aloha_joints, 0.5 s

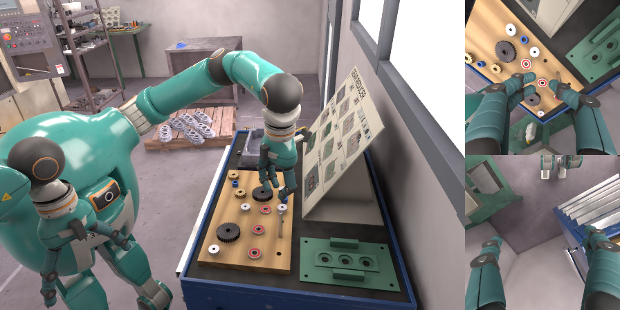R joints 109 68 -55 122 114 -103 -6, 367 -149 1073, 0 0 -100, 0 100 0, 126, tips 0 -75 146, 12 74 147, -12 74 147. L joints 131 56 -99 69 -62 99 14, 558 208 1091, -9 6 -99, 91 -40 -11, 20, tips 0 19 145, 12 -18 147, -12 -18 146. Torso joints 437. Base. Camera 842 -281 1534, -54 66 -52, 80 59 -8
[2.291, 0.982, -1.721, 1.210, -1.078, 1.721, 0.237, 0.16, 0.000, 0.019, 0.145, 0.012, -0.018, 0.147, -0.012, -0.018, 0.146, 1.905, 1.183, -0.959, 2.134, 1.984, -1.800, -0.108, 1.00, 0.000, -0.075, 0.146, 0.012, 0.074, 0.147, -0.012, 0.074, 0.147, 0.437, 0.000, 0.000, 0.000]

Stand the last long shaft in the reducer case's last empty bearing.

[2.272, 0.846, -1.709, 1.038, -1.082, 1.736, 0.206, 0.16, 0.000, 0.019, 0.145, 0.012, -0.017, 0.147, -0.012, -0.018, 0.146, 1.904, 1.184, -0.959, 2.134, 1.985, -1.799, -0.109, 1.00, 0.000, -0.075, 0.146, 0.012, 0.074, 0.147, -0.012, 0.074, 0.147, 0.437, 0.000, 0.000, 0.000]
